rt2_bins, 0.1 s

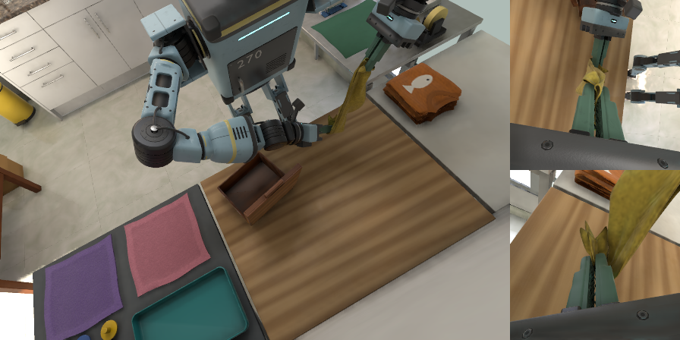R 416 39 108, 7 87 -49, 80 25 54, 4. L 439 126 324, -6 -50 -87, -99 11 0, 4. Base. Camera 816 -292 817, -49 8 -87, 48 86 -19

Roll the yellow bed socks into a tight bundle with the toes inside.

0 128 127 128 129 162 108 254 128 127 125 128 128 128 251 128 128 128
